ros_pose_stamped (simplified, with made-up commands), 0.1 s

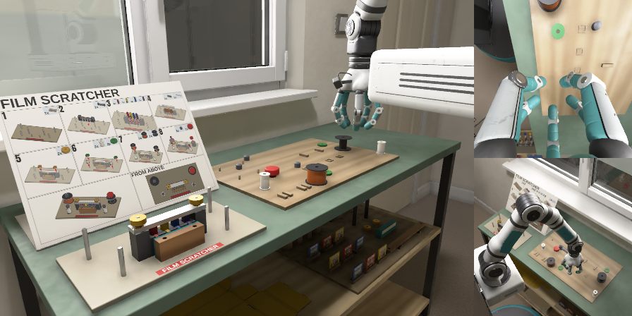R 489 -57 895, -1 1 -100, 80 -60 -1, 48, tips 0 -32 147, 30 -10 146, 19 26 147, -19 26 147, -31 -10 147. Base. Camera -280 626 1103, 88 -37 -29, -39 -92 -2
pose: {position: {x: 0.4895, y: -0.0572, z: 0.8949}, orientation: {x: -0.895, y: -0.445, z: 0.000, w: 0.007}}
gripper: {position: 0.0480}
thumb: {thumb_x: 0.0000, thumb_y: -0.0319, thumb_z: 0.1467}
index: {index_x: 0.0300, index_y: -0.0095, index_z: 0.1464}
middle: {middle_x: 0.0190, middle_y: 0.0260, middle_z: 0.1470}
ring: {ring_x: -0.0191, ring_y: 0.0255, ring_z: 0.1470}
little: {little_x: -0.0306, little_y: -0.0100, little_z: 0.1467}
base: {forward: 0.0000, left: 0.0000, turn_left: 0.000}

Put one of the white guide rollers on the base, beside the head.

pose: {position: {x: 0.5127, y: -0.1191, z: 0.8931}, orientation: {x: -0.883, y: -0.469, z: 0.002, w: -0.002}}
gripper: {position: 0.0481}
thumb: {thumb_x: 0.0000, thumb_y: -0.0320, thumb_z: 0.1467}
index: {index_x: 0.0294, index_y: -0.0099, index_z: 0.1463}
middle: {middle_x: 0.0191, middle_y: 0.0260, middle_z: 0.1469}
ring: {ring_x: -0.0192, ring_y: 0.0255, ring_z: 0.1469}
little: {little_x: -0.0307, little_y: -0.0099, little_z: 0.1467}
base: {forward: -0.0001, left: -0.0002, turn_left: 0.000}
